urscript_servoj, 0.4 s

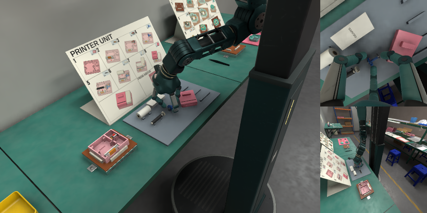R joints -64 -25 110 -29 -62 -140, 204 125 30, 0 -17 -98, -87 -49 9, 40, tips 0 -28 153, 25 14 153, -24 14 152. Torso joints 811. Base. Camera -254 681 590, 54 -58 -62, -77 -64 -7
servoj([-1.1244, -0.4376, 1.9193, -0.5038, -1.0756, -2.4427])
rq_move(186)
set_thumb([0.000, -0.028, 0.153])
set_index([0.025, 0.014, 0.153])
set_middle([-0.024, 0.014, 0.152])
set_torso([0.811])
set_base([0.000, 0.000, 0.0000])

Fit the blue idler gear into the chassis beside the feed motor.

rq_move(209)
set_thumb([0.000, -0.018, 0.153])
set_index([0.025, 0.014, 0.152])
set_middle([-0.016, 0.009, 0.152])
